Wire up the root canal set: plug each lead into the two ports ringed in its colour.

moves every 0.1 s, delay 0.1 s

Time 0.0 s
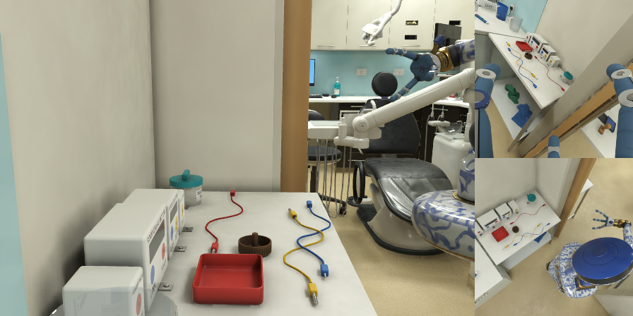C511 R624506591421522443442502581142t500418647i571541647m429541647e714476559

hold
R497500498t500506500i495497500m505497500
R493501494t500512500i490494500m510494500
R493502494t500511500i490494500m510494500
Rt500509499i491495499m509495499
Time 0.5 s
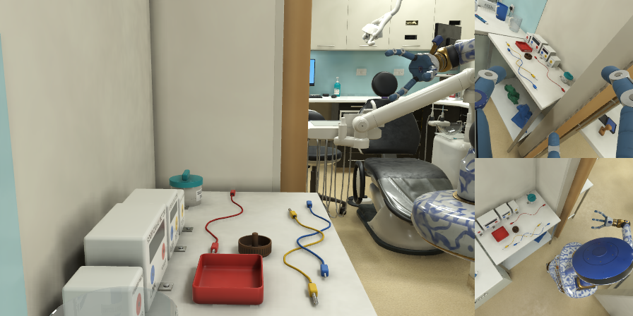C511 R622507590421522443442502581130t500427647i563536647m437536647e714476558

R499500500t500506500i491495500m509495500
Rt500505500i490495500m510495500
Rt500506500i490494500m510494500
Rt500507500i490494500m510494500
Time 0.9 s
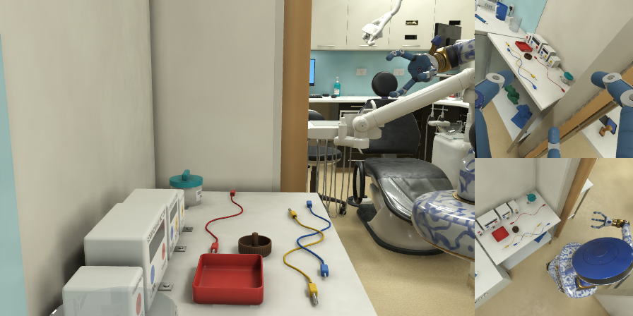C511 R622507590421522443442502581107t500435647i552530647m448530647e714476558

Rt500508500i490494500m510494500
Rt500508500i490494500m510494500
Rt500508500i490494500m510494500
Rt500508500i490494500m510494500
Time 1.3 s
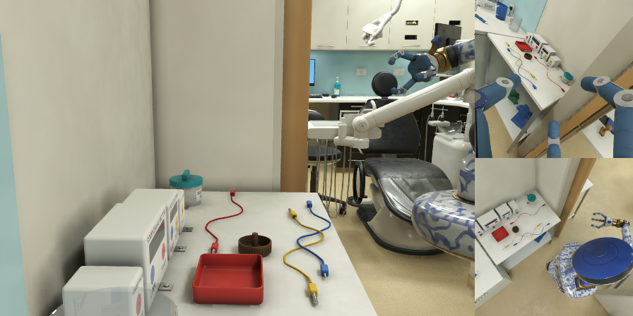C511 R622507590421522443442502581082t500445647i540523647m460523647e714475558

Rt500508500i489494500m511494500 B500505505
Rt500511500i489494500m511494500 B501514514
Rt500512500i489494500m511494500 B501525524
Rt500512500i495497500m505497500 B501535533
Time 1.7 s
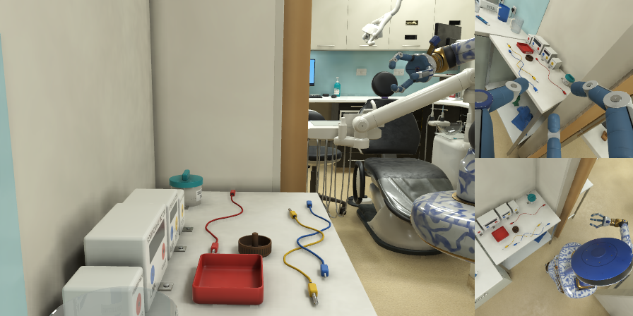C511 R618507585423521441439502580056t500457647i528516647m472516647e712476557

Rt500512500i495497500m505497500 B500542541
Rt500513500 B500547547
Rt500503499i494496498m506496498 B500550549
Rt500512495i482489491m518489491 B500551550
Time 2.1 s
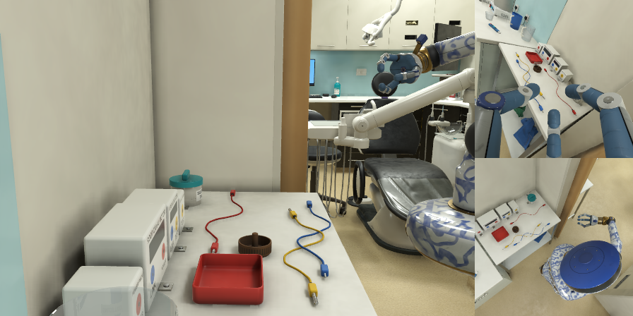C511 R601507561431522431430502571036t500472647i522513647m478513647e699476546

Rt500503500i500499500m500499500 B500549548
Rt500509498i493496497m507496497 B500545544
Rt500498502i509505504m491505504 B501538537
B501529529
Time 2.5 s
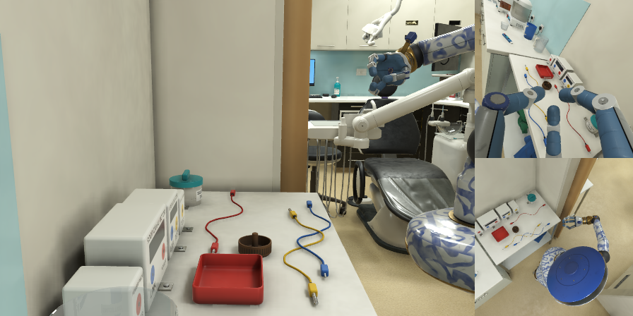C511 R586507532441522422420502560019t500479645i514507644m486507644e685475531

B501520520
Ri503502501m497502501 B500509509
hold
hold
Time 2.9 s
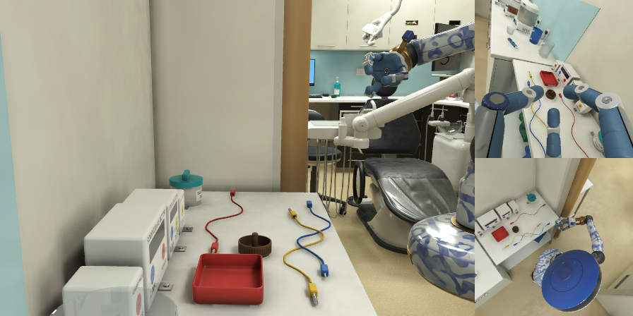C511 R582507521445522419417502556031t500476646i520511646m480511646e680475524

hold
hold
hold
hold
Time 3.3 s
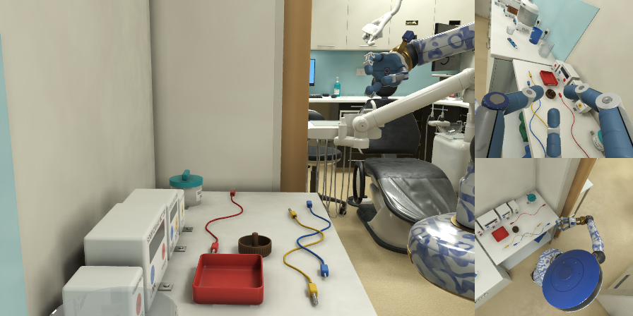C511 R583507522445522419418502557032t500476646i520511646m480511646e680476524

R499499500501500500500
R498498499503500500500
R496497498507499499500
R493495496512499499500
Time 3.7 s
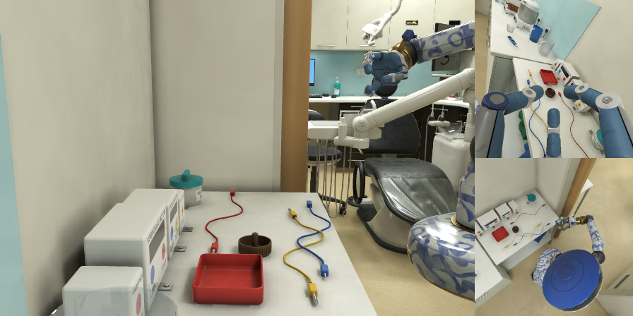C511 R582506522445524420417500556032t500476646i520511646m480511646e679475523

R490493494516498498500e487484481
R487492492519497497500e481481476
R482493490522496497500e476480473
R477494488525495496500e471480471
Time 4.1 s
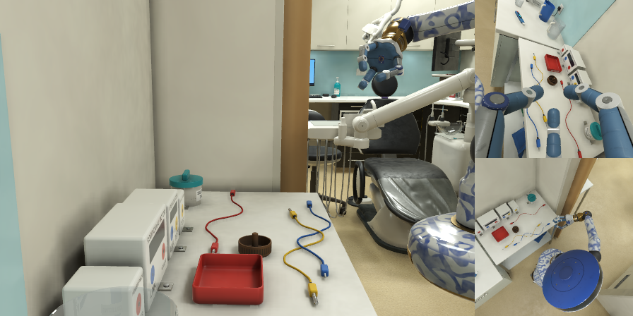C511 R577504519450547427415489552032t500476646i520511646m480511646e673469516

R472496485527493494500e465480469
R467500483527491493500e459482469
R461506480527489492500e452485470
R456513477527487491500e445489471
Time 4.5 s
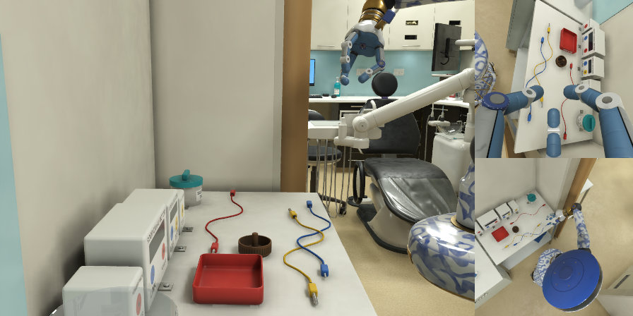C511 R565505513464577448408480534032t500476646i520511646m480511646e658460503

R452520476524485491500e441494475
R450529475521482490500
R449538473518480489500e434507487
R449545470514480490500e434514494
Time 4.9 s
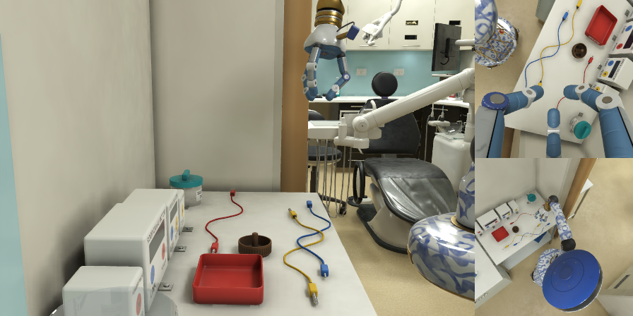C511 R544516504488595472401489503032t500476646i520511646m479512646e631457492

R452551471508480491500e436520502
R456555471503479492500e437526508
R459556470499480493500e441531515
R464554470494482495500e447535521
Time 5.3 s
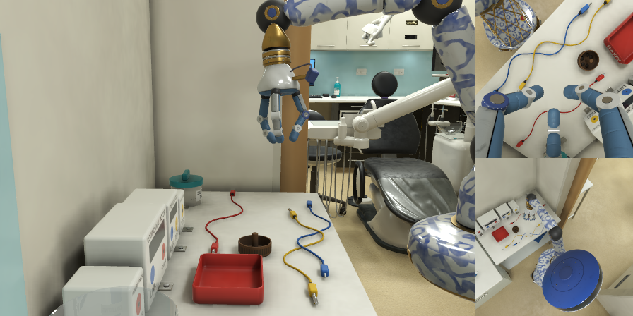C511 R524539492510598482404505472032t500476646i520512646m479512646e602466493

R468549472489485498500e455538525
R470542475486487500500e461541529
R472534479484490502500e468542532
R475525485482494504500e476540533
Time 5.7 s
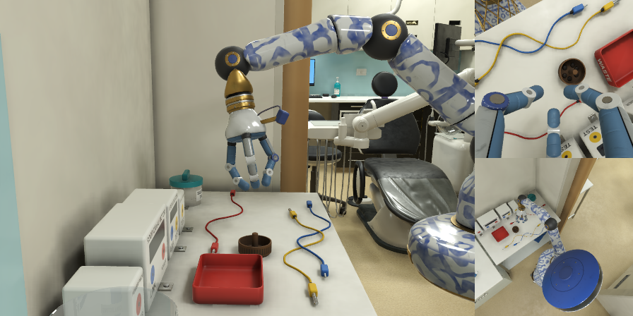C511 R510559480519593469413502451032t500476646i520512646m480512646e580484503

R476518490482497505500e482539533
R476512496482500505500e487538532
R478506502483502505500e492535529
R481502507484503506500e496531527
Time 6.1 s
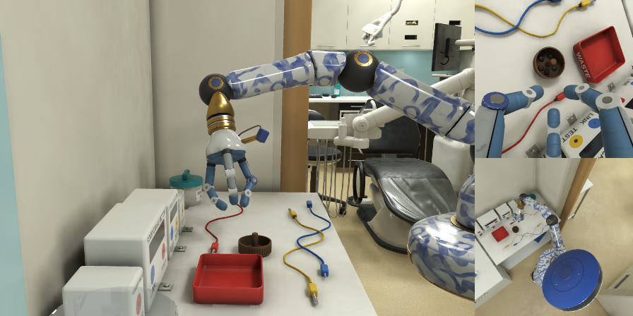C511 R499566476515583446415483450032t500476646i521512646m480512646e571502517

R483501510486504506500e498527524
R485500511488504504500e500524518
R488499511490504503500e500520514
R492499509493504503500e502513513
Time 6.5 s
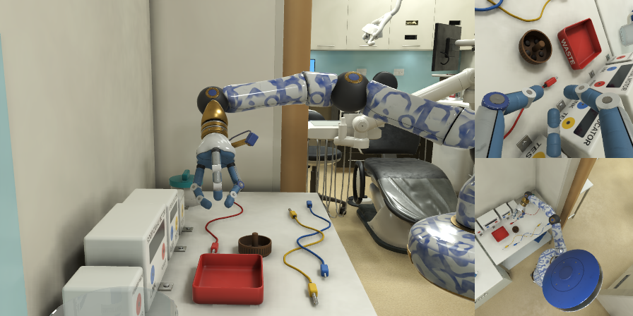C511 R492566480506572430415467460032t500476646i521512646m480512646e570514527

R495499506496503502500e502508509
R498499502498501501500
hold
R500500500
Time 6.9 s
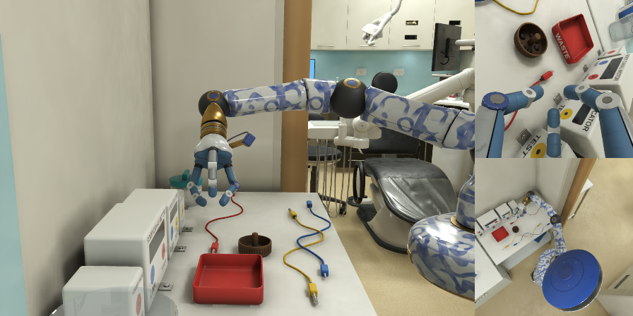C511 R490566482502568427414463464032t500476646i521512646m480512646e570518530

hold
hold
R501503497
R501508492
R502515484500501500500
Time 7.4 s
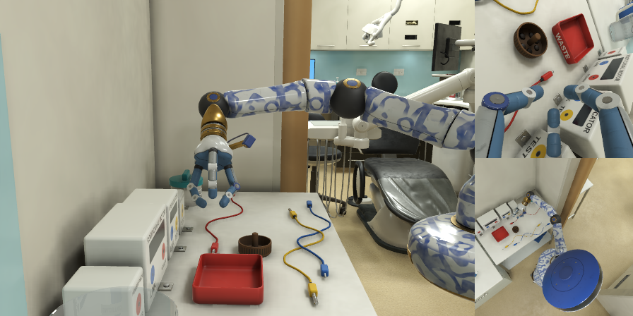C511 R490567481502568427414463464032t500476646i521512646m480512646e570518530

R503522475500502500500
R503524474500502500500t500502500i497499499m503499499
R503524476500502500500t500508497i489494495m511494495
R502522483t500502500i496498499m503498499
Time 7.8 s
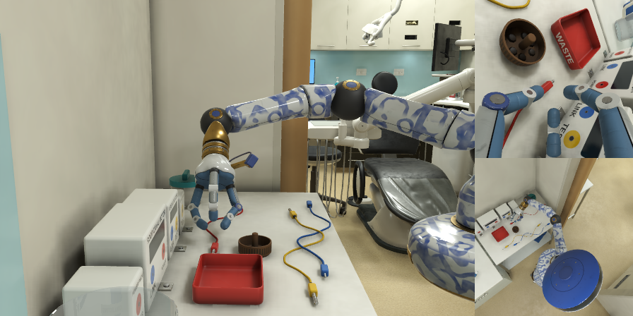C511 R491576471500568427413464466029t500477646i519511646m481511646e570519531

R501518490t500508497i490494496m510494496
R500513494t500497502i505503503m495503503
R500509496
R500505498t500495502m492504503
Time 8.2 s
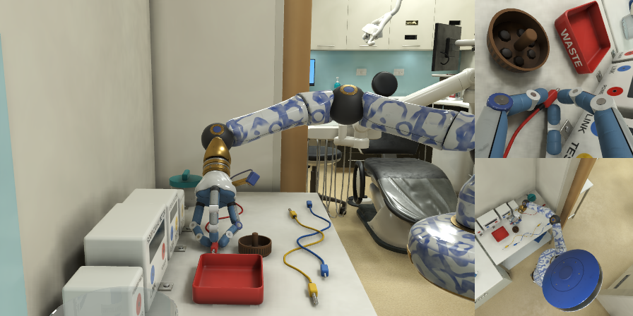C511 R491583466500568426413464467018t500481645i514508645m486508645e569522530

Rm497502501
Rt500495502m497501501
Rt500494502
Rt500493503m496501501
hold
R502502499
Rt500501502i496497500m502498501
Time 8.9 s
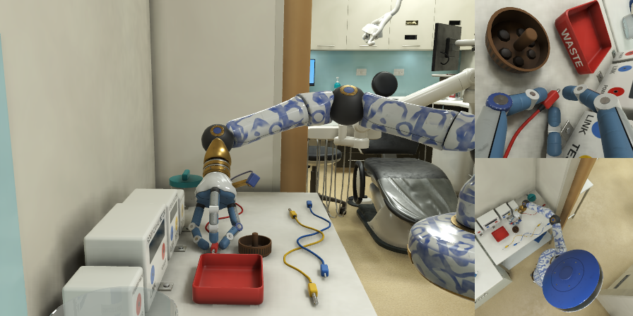C511 R491583466499568426413463467025t500481645i519511647m482511646e569522530

hold
R501503500t500502501i495497500
Rt500503501i495498500m504497500
R500502500t500503501i495498500m504497500
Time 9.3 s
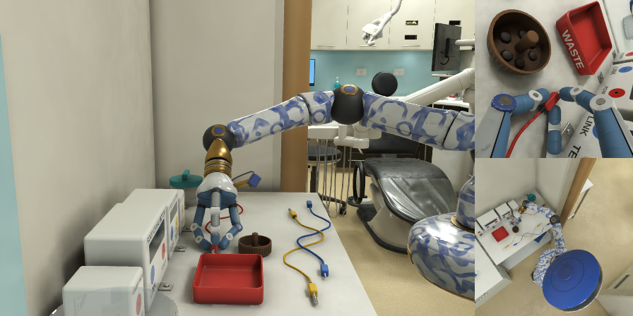C511 R492584466500568426413463467017t500485646i514508647m485510647e569522531

Rt500501501i495497500m501498500
Rt500497501i495497500m499499500
Rt500497500i495497499
Ri495497499
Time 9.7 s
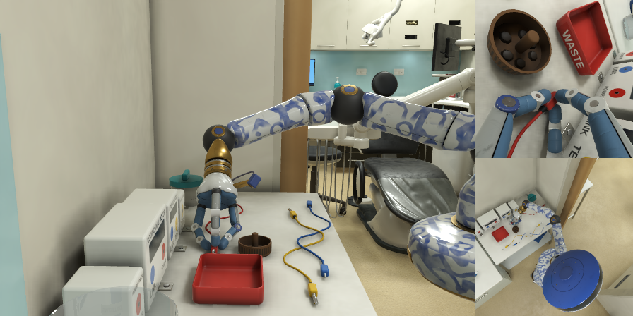C511 R492584466500568426413463467011t500487646i509505647m486510647e569522531

Rt500499500i499499499m501498499
Rt500503499i496498497m505495497
Rt500507498i492495495m509493495
Rt500508497i489494494m511492494
Ri489494494
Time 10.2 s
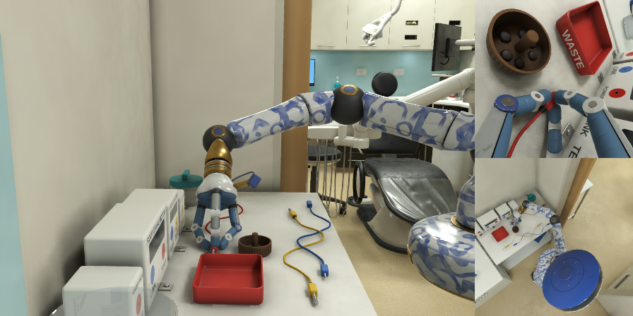C511 R492584466499568426413463467008t500488646i507504646m487509646e569522531

R500499500
R500495500i490494494
R501491500
R503487501t500506497i496498497m508493495
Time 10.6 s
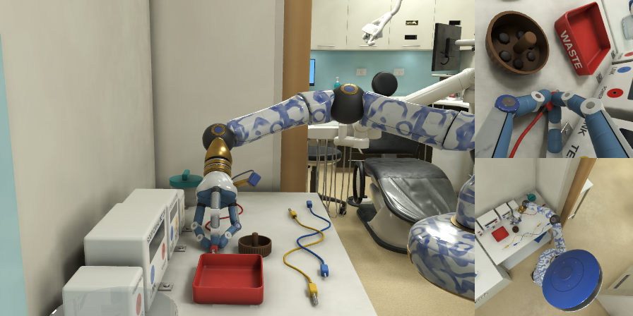C511 R492582466500568426413463467005t500488646i504502645m488509646e569521531

R504486500t500505497i499499499m507494496
R503488500
R502493500
hold
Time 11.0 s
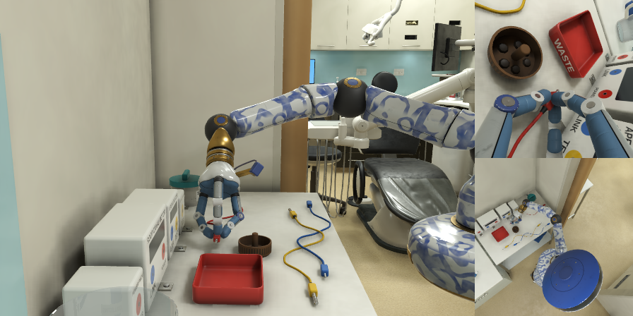C511 R493577466499568427413463467006t500487646i504502645m488509646e571518531

hold
R500499499
R500497498500502500500i499499500m506493497
R500494497499505500500
R500489495499509500500
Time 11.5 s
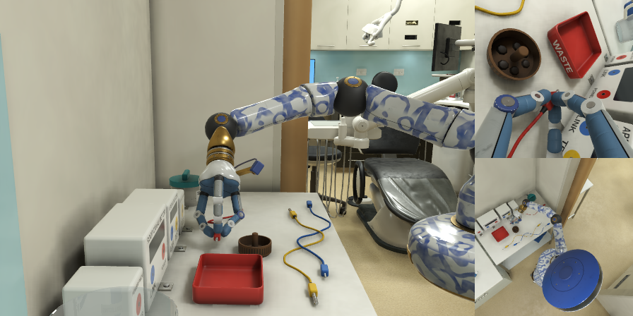C511 R493577466499568427413463468006t500487645i504502645m488509646e571517531

R500486492499513501500
R499484489498516501500
R499484489498518500500t500506497m507492495e516479507
R499486488498518500500m506492495e516478504
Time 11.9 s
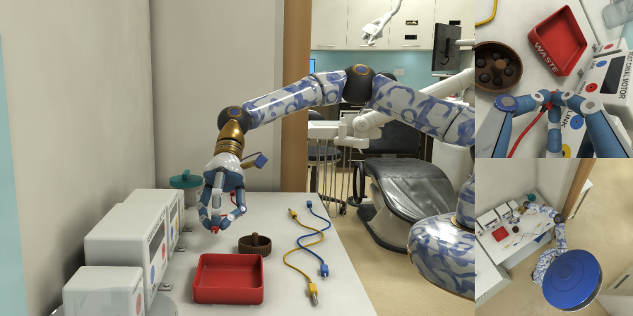C511 R492571462485566427409462485006t500487646i505502645m488508647e576509534

R499488487498518501500
R499490488498518502500
R499492488498518502500i500499500
R499493487498518501500
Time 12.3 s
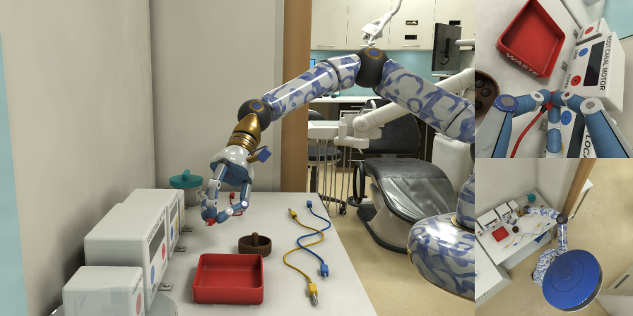C511 R491566457465564432408461511006t500487646i504502645m487508646e582499534

R499495487498518501500
R498496487498518502500
R499498487498518502500
R499499487499518502500t499508497m508492495
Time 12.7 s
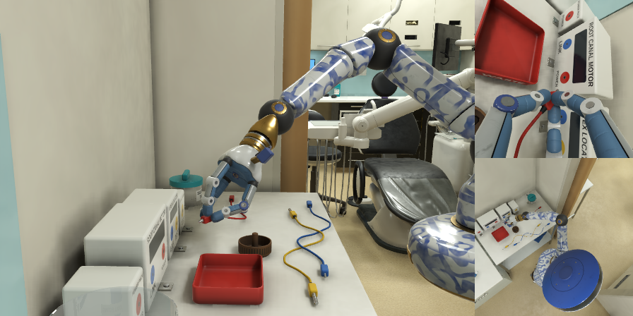C511 R490564452446561443416461537006t500487646i505502645m487508646e586488526

R498501487499519502500t499507497
R498502486499519502500t499508496i499499499
R498503487499518502500t499509496i498499499m509490494
R498504487499518502500t499509495
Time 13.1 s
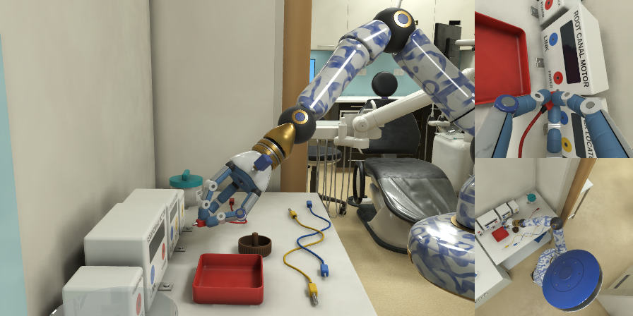C511 R488564446431559458430460559006t500487646i505502645m488508646e587479509

R499507486499519502500t499509495i498498499m510490493
R498509485500519502500t499509495
R498510486500518502500t499508496
R497513487500517501500
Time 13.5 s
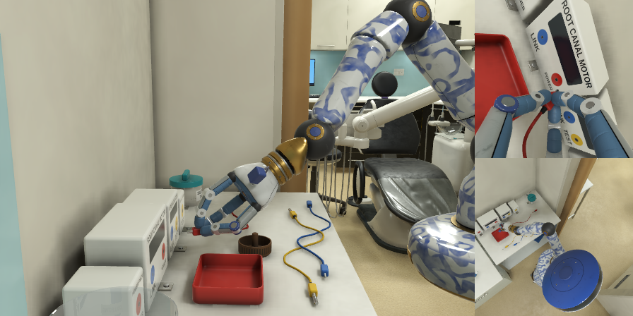C511 R487567441420556478450459577006t500488645i504502645m488508646e586476489

R496515488501516501500
R494514490501512501500
R493511493500508501500
R493507497500504501500t499507497i499500500m508490495
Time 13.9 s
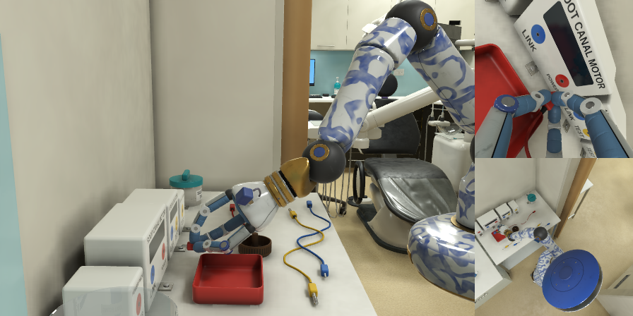C511 R485573437416554497470458586006t500487645i504502645m488508646e583481475

R495504499t499506498i500501500m506492496
R497501499t499506497
Rt499507497
Ri500499500
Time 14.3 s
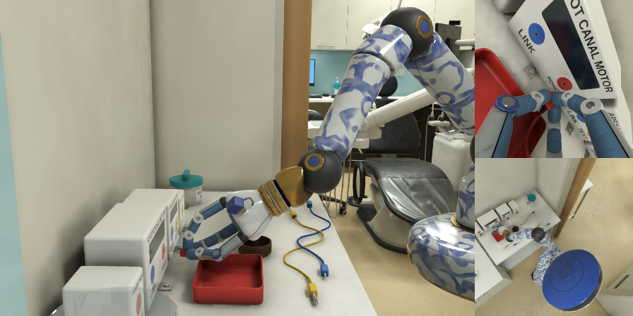C511 R483575436416553500473458587006t500487646i505502645m487508646e580484473

hold
R500500500500501499500
R497500501500501498500
R493500502500500497500
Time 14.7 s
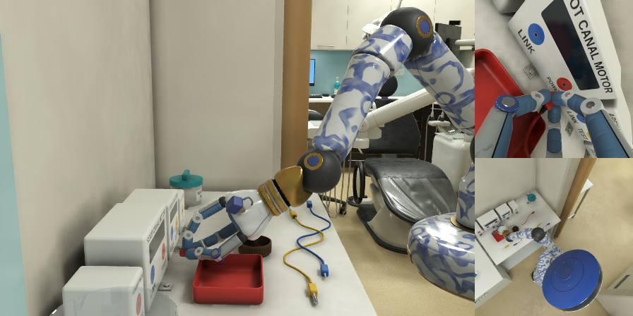C511 R482575436416554501474458587006t500487646i505502645m487508646e580484473

R489500503500500496500
R488500502
R489499501500500499500
R492499501
